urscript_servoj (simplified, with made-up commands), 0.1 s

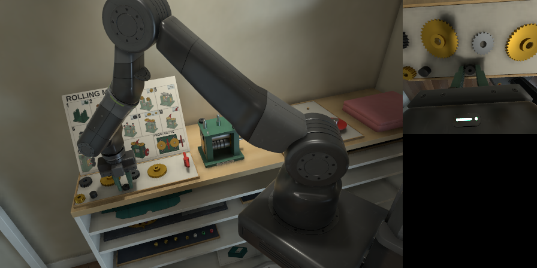R joints -32 58 79 0 43 60, 557 236 26, 0 0 -100, -47 -88 0, 24. Torso joints 478. Camera -110 457 629, 63 -55 -55, -70 -71 -9
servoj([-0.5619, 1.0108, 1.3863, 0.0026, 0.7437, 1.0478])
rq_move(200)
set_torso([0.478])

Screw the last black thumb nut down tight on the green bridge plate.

servoj([-0.5615, 1.0074, 1.3870, 0.0027, 0.7476, 1.0478])
rq_move(254)
